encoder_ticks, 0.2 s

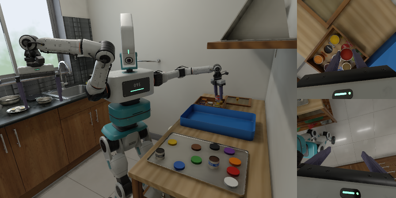R joints 136 -4 65 106 38 97 64, 138 -506 360, 0 0 -100, 0 -100 0, 128. L joints 92 102 -84 66 -99 89 -145, 247 784 119, 6 16 -98, 95 -31 1, 49. Torso joints 331. Base. Camera 1034 -586 614, -76 57 -32, 61 79 -3
3596,2001,2787,3257,2477,3154,2771,128,3095,3210,1097,2797,919,3062,400,49,331,0,0,2048

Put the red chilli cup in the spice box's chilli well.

3595,2001,2788,3259,2478,3152,2770,128,3097,3203,1093,2765,915,3051,380,43,331,0,0,2048
